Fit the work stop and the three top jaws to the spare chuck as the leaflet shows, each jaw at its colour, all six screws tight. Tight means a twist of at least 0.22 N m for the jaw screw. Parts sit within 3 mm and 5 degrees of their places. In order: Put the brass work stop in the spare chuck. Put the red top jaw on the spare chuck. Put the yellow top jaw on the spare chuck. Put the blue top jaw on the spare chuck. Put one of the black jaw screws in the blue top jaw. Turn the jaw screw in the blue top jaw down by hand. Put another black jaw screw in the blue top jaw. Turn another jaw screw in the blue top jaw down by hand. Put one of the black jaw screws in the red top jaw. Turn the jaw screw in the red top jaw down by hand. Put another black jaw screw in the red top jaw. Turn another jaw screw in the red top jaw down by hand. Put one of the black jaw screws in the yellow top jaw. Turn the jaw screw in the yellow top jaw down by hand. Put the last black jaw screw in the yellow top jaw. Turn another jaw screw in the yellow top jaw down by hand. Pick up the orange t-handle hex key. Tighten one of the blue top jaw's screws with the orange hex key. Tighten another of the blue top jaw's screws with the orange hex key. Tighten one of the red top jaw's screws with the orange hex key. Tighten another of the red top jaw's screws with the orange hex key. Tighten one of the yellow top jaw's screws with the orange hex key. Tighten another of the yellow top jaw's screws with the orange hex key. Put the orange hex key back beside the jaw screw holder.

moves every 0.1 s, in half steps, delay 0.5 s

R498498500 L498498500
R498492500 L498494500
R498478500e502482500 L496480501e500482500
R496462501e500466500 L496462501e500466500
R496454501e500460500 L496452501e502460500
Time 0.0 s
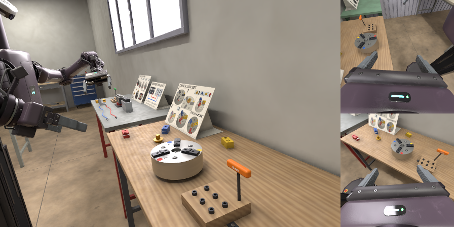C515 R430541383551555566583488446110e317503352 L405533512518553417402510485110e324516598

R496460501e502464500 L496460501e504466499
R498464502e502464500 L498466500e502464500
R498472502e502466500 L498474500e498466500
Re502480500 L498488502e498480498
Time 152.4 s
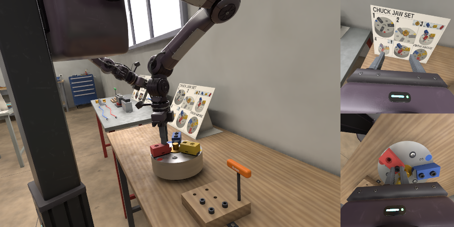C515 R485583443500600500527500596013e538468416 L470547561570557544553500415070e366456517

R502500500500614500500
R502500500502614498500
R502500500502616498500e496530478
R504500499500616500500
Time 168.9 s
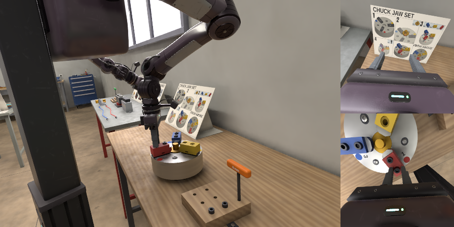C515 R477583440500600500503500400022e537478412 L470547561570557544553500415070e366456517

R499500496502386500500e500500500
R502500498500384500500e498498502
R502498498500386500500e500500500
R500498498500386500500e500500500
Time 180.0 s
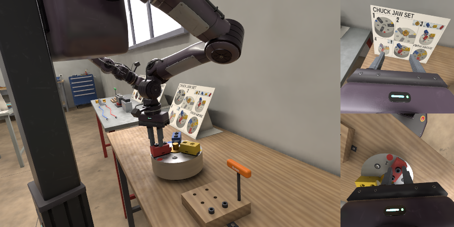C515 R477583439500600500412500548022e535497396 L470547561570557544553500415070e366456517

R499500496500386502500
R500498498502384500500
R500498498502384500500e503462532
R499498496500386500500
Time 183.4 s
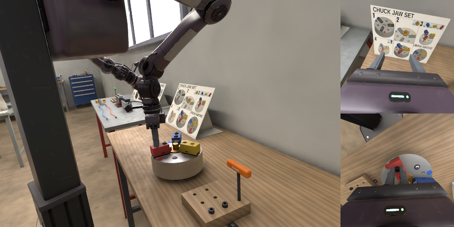C515 R477583440500600500498500600013e533467422 L470547561570557543553500415070e367456517

R500500498500614500500
R500500498500614500500
R500500498500616500500
R500500498500616500500
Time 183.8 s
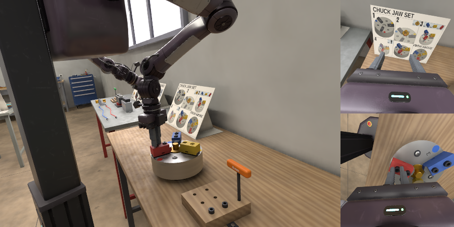C515 R477583440500600500561500579013e536476414 L470547561570557543553500415070e366456517

R502500498502614500500
R502500498502614500500
R501500496500614500500e496514488
R501500496500614500500e498506498
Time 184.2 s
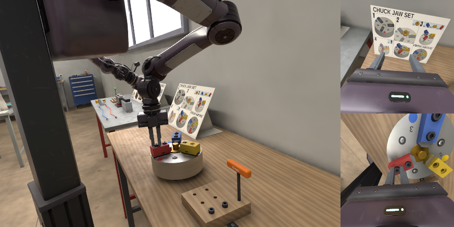C515 R477583440500600500600500493013e537485407 L470547561570557544553500415070e366456517

R501500496500616500500e499500504
R501500496500616500500e498500502
R501500496500614500500e498500502
R501500496500614500500e498500502
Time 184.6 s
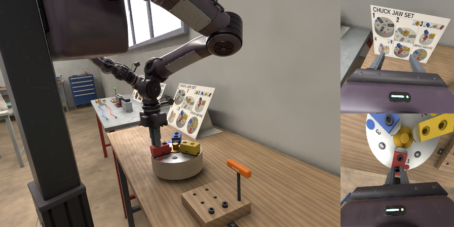C515 R477583440500600500558500419013e536493400 L470547561570557543553500415070e366456517

R501500496500614500500e498500502
R501500496498616500500e499496504
R501500496498616500500e499498504
R501500496500614500500e498502500
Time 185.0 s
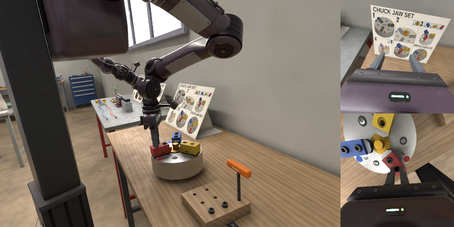C515 R477583440500600500475500403013e536493399 L470547561570557544553500415070e366456517

R501500496500614500500
R501500496500606500514e491522483
R501500496500568500509
hold
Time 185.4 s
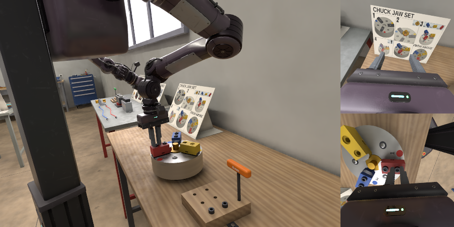C515 R477583440500600500410500457013e536493399 L470547561570557544553500415070e366456517

hold
hold
hold
hold
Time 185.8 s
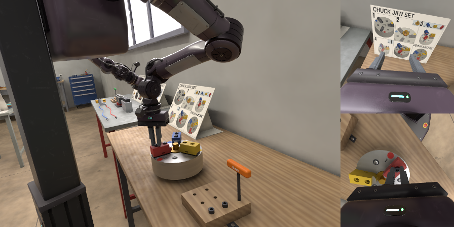C515 R477583440500600500408500539013e535496397 L470547561570557543553500415070e366456517

hold
hold
hold
hold
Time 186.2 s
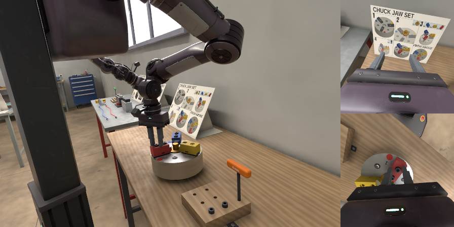C515 R478583440500600500412500548027e535497396 L470547561570557544553500415070e366456517

hold
R503484493500496500505
R508470485500486500500e518472509
R525472466500464500500e539444504
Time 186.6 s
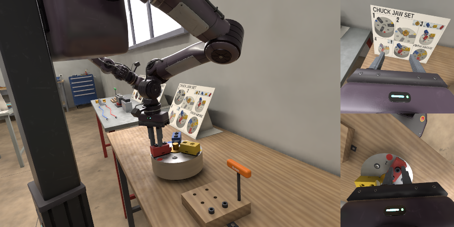C515 R477583440500600500412500548022e535497396 L470547561570557544553500415070e366456517

R542482445500442500500e549440478
R555492428500428500500e552448447
R561498417500420500500e548456421
R563498415500418500500e541460404
R563498417500418500500e534454401
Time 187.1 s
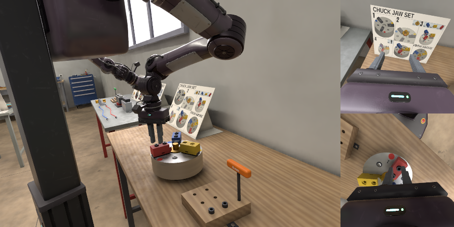C515 R478580439500600500410500544022e537494397 L470547561570557543553500415070e366456517

R563500417500418500500e526448400
R562500419500416500500e518444398
R562500419500418500500e505444396
R562502419500420500500
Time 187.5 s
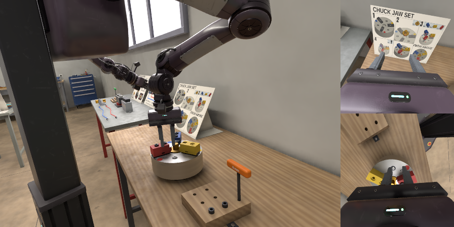C515 R491578422500600500401500486027e548482386 L470547561570557544553500415070e366456517

R560504419500420500500
R560508421500420500500
R556520424500420500500
R553534428500420500500e464492427
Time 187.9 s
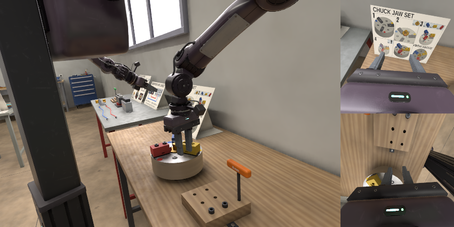C515 R503578406500600500423500437027e553471363 L470547561570557544553500415070e366456517

R543550442500424500500e472512454
R532564458500428500500e490524487
R518562477502446500500e502528512
R507550491502470500500e503530516
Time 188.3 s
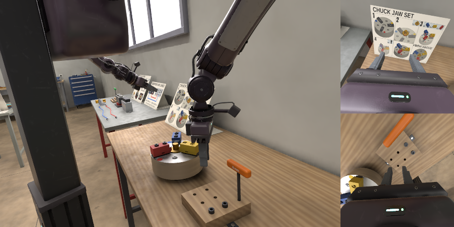C515 R518579387500600500479500402027e549461340 L470547561570557544553500415070e367456517

R500530498500488498500e501522508
Re503508506
hold
hold
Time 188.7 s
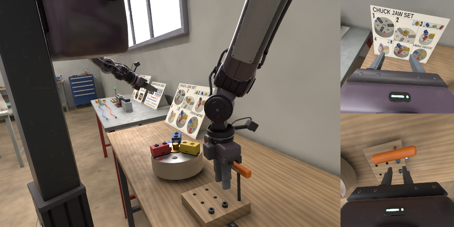C515 R526591376499600499533500406027e544462330 L470547560570557544553500415070e367456517

R498510498
R498522500e499520508
R498528500502500502500
R498530498
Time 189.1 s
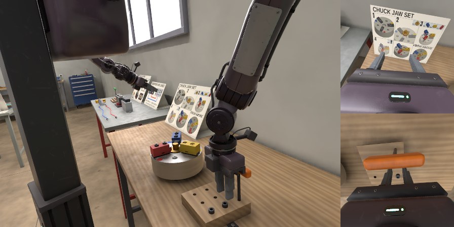C515 R527597376500600500541500409027e544467332 L470547561570557544553500415070e367456517

R500528498
R498522498
R498512498
hold
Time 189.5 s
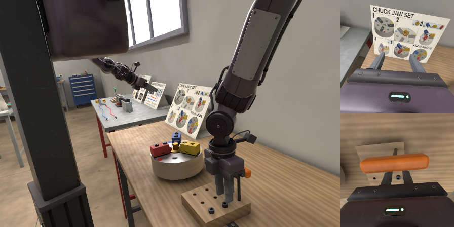C515 R526600376500600500541500409027e544469333 L470547561570557544553500415070e367456517

hold
R500498498500500500472
hold
hold
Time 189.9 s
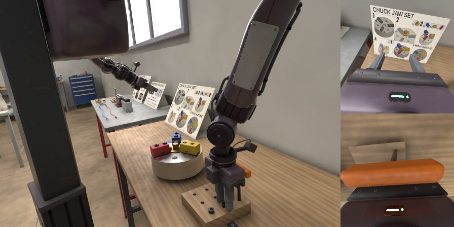C515 R526606376499600500541501409027e545473336 L470547561570557544553500415070e366456517

hold
hold
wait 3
R498498498
R498486498
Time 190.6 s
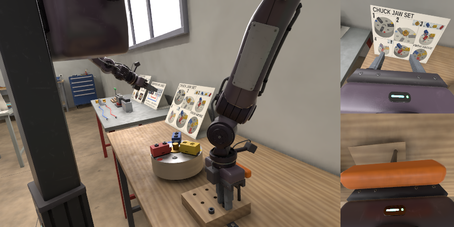C515 R526606376499600500541501409021e545473336 L470547561570557544553500415070e366456517

R500472498
R500460498
R498452498
R498456498
R500468498
R500484500
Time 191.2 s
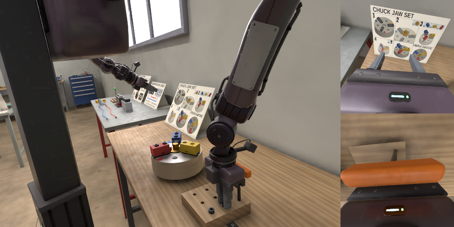C515 R526605376499600500541501409014e545472335 L470547561570557544553500415070e366456517

R500494500
hold
hold
hold
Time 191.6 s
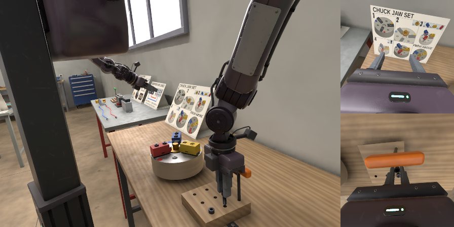C515 R526595376499600500541501409014e543466329 L470547561570557544553500415070e366456517

hold
R497500496
hold
R498500498
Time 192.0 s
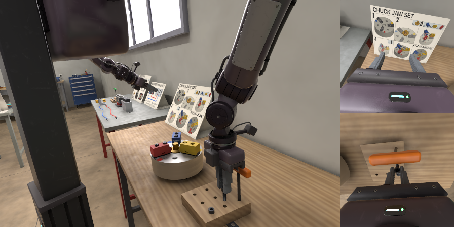C515 R526593376499600500541501409014e542465328 L470547561570557544553500415070e367456517

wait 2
R498486500500486498500
R497468505500470498500
R494448511500450500500
R489436522500432500500
R483430543500414500500
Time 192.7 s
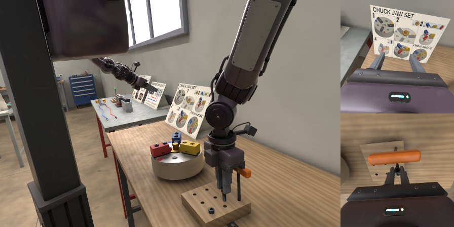C515 R526593376499600500541501409014e542465328 L470547561570557544553500415070e367456517

R477434567498402500500
R471448584498396500500e548510581
R469464594500396500500
R468478599500396500500
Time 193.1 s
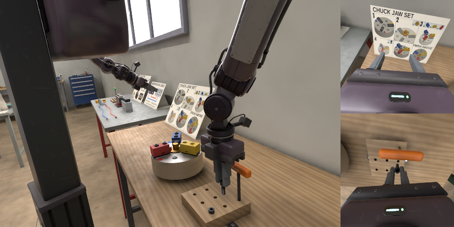C515 R526587377500600500560500420014e541463325 L470547561570557544553500415070e367456517

R464488599500396500500
R464494599500396498500
R464496599500398500500e511508642
R464498599500398500500e498500638
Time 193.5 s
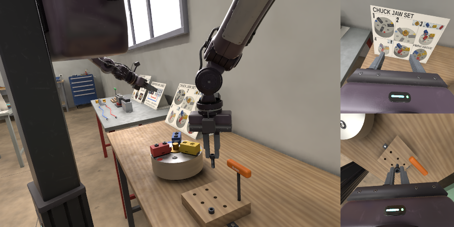C515 R521573391500600500598500479014e546462333 L470547560570557544553500415070e367456517

R466498599500400500500
R468500586500410500500
R475502571500424502500
R483512545502448502500
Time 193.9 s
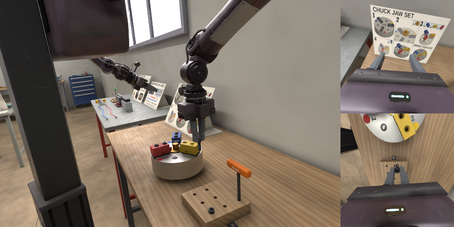C515 R514570413501600500583500556014e554466360 L470547561570557544553500415070e366456517

R491518522502472500500
R497514505
hold
hold
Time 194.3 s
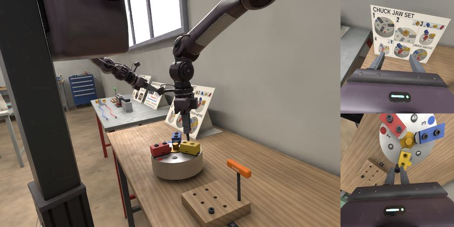C515 R507570434501600499523500597014e552466388 L470547561570557544553500415070e366456517

hold
hold
hold
hold
